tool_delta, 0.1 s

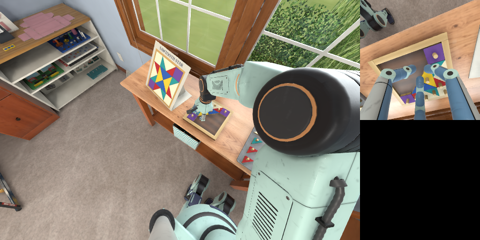R 120 610 333, 0 100 0, -4 0 100, 21, tips 0 -18 146, 16 9 146, -16 9 146. Base. Camera 689, 0 90 44, 100 0 0

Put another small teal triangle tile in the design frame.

R448474499500500505501t500500499i500500500m500500500 B500500500
